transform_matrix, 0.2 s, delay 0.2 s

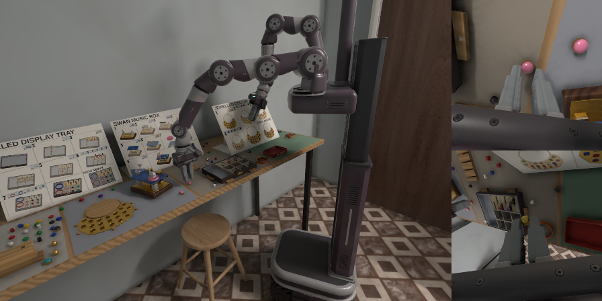R 362 -50 194, 24 50 -83, -34 -76 -55, 11. L 524 390 35, -1 -1 -100, 46 89 -1, 18. Base. Camera -18 1133 497, 40 -84 -36, -91 -40 -7
right matrix: 0.907 -0.345 0.242 0.362 -0.421 -0.759 0.496 -0.050 0.013 -0.552 -0.834 0.194; gripper: 0.011
left matrix: -0.885 0.465 -0.005 0.524 0.465 0.885 -0.012 0.390 -0.001 -0.013 -1.000 0.035; gripper: 0.018
base: 0.000 0.000 0.000

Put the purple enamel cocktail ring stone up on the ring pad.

right matrix: 0.940 0.279 0.196 0.387 0.151 -0.856 0.495 0.050 0.305 -0.436 -0.847 0.172; gripper: 0.000
left matrix: -0.885 0.465 -0.006 0.524 0.465 0.885 -0.012 0.390 0.000 -0.013 -1.000 0.035
